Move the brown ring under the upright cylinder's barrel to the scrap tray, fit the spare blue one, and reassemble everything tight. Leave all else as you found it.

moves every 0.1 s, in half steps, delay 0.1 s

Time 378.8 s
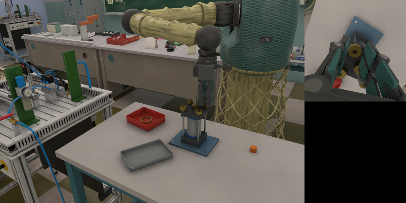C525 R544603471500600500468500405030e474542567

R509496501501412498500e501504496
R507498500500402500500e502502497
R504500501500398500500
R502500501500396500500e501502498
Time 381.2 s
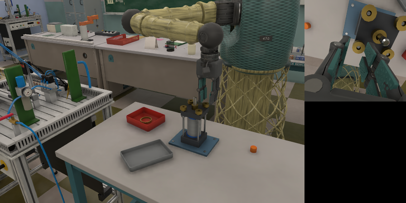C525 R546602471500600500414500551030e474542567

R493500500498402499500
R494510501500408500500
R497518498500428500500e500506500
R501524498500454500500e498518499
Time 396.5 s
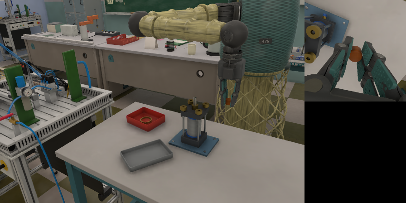C525 R558595461501600500587499451020e481541555

R410430532e467482565
R419442528
R433466525
R454486515
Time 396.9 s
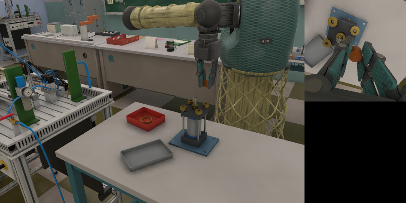C525 R541583467501600500587499451020e475538565

R473504509
R487512506
R493512503
hold
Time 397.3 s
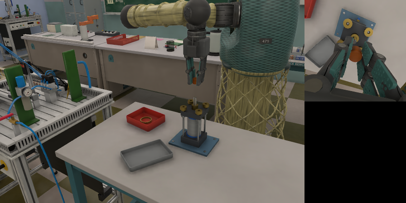C525 R533582469501600500587500451020e473537571

hold
R503500499
hold
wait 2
R502512501e498510503
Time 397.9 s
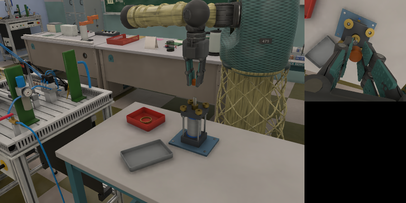C525 R533583469500600500587500451020e473538571

R502526501e498514503
R502534501e498514503
R502536501e498512503
R503530502e498512503
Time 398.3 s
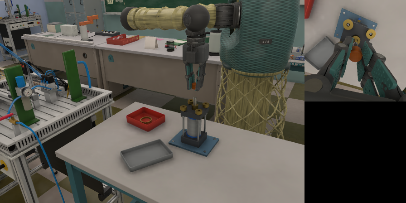C525 R533588469500600500587500451020e473540571

R502522501e498508503
R500516500e498506503
R502512501e499504502
R503510499e499504502
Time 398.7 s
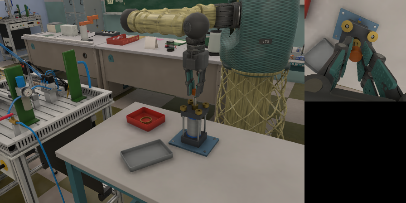C525 R533593469500600500587500451020e472542572

R503510499e499504502
R501510498e499504502
R500510500e498504503
R502508501e498504503
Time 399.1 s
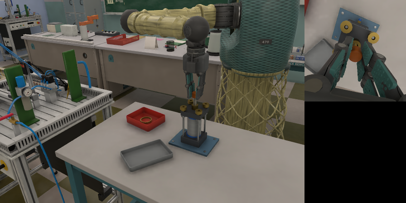C525 R533596469500600500587500451020e472543572

R502508501e499502502
R502514501e500504500
R502514501e499506502
R502518501e500508500
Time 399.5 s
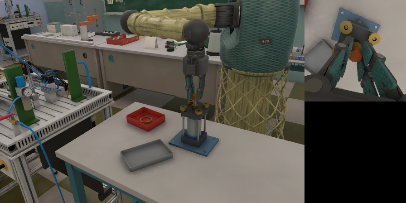C525 R533598469500600500587500451020e472543572

R502524501e499508502
R502532501e499510502
R500538500
R500542500
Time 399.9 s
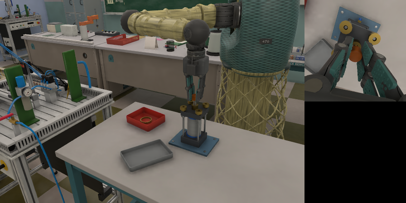C525 R533598469500600499587500451020e472543572

R500546500
hold
hold
R499536502
R501524503
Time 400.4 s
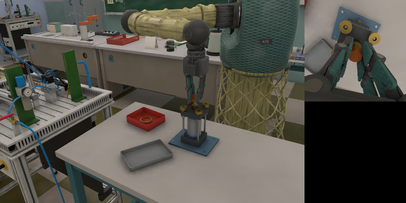C525 R533598469500600499587500451020e472543572

R501514503
R502506501
R502498501e499502502
R502492501e499502502
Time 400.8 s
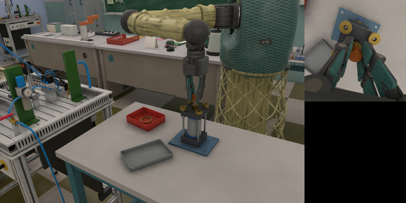C525 R533598469500600500587500451020e472543572

R500492500500500500500e499500502
Re499496502
R502494501
hold
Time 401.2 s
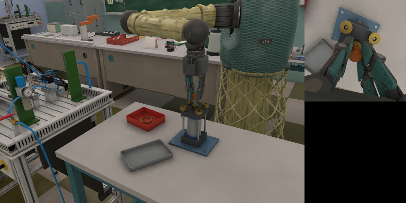C525 R533598469500600500587500451020e472543572

R502494501
R502480501
R502464501
R503448499e501484498
R503442499e502484497
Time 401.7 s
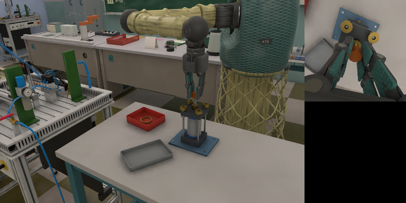C525 R533593469500600500587499451020e472541572

R501440498e502484497
R502462501
R502484501
R500494500
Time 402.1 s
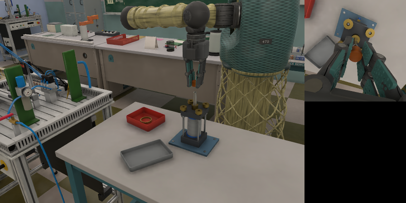C525 R533583469500600500587500451020e473538572

hold
R503498499
hold
hold
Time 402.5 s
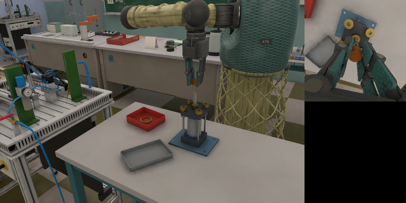C525 R533583469500600500587500451020e473538571

R502510501
R502520501
R502522501
R503520499
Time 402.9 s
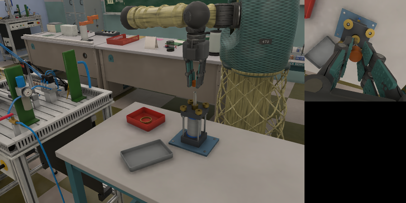C525 R533585469500600500587500451020e473539572

R503516499
R502510501
R502510501
R500512500
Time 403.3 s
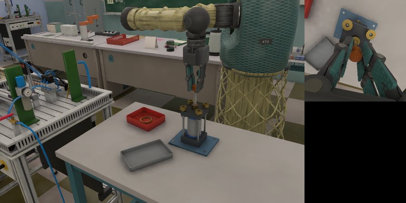C525 R533589469500600500587500451020e473540572

R500510500
R500508500e499508502
R502508501e499512497
R503510499
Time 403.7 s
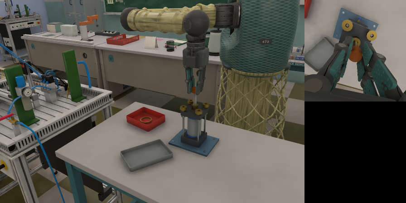C525 R533591469500600500587500451020e472541572

R503514499
R502518501
R500518500
R500522500
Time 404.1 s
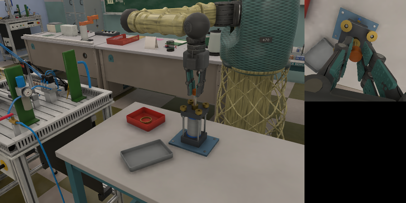C525 R534593469500600500587500451020e472542572

R500524500
R500522500
R500520500
R500516500
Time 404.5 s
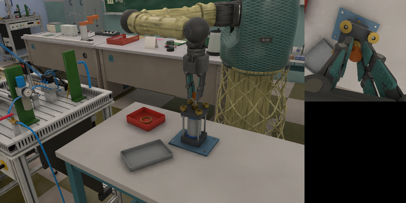C525 R534597469500600500587500451020e472543572

R500512500
hold
hold
R500514500e500516500
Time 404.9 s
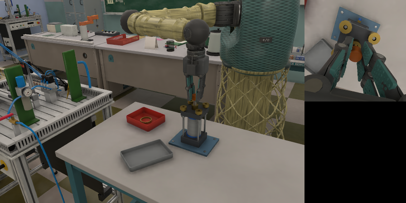C525 R533598469500600500587500451020e472543572

R500520500
R502512501
R502504501
R502500501
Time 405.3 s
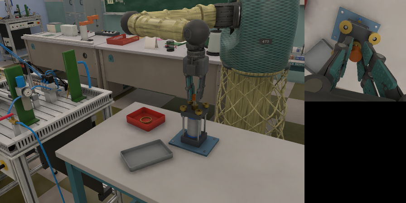C525 R533598469500600500587500451020e472545572

R502498501
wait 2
R502506501
R502514501
R502522501
